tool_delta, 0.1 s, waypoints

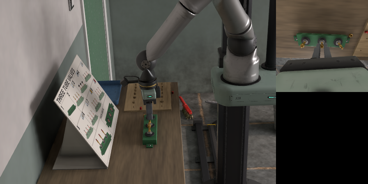R -4 823 1550, 0 100 0, -8 0 100, 11. Base. Camera 893, -2 42 91, 100 6 0

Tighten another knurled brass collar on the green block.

R500500501500500578489 B500500500
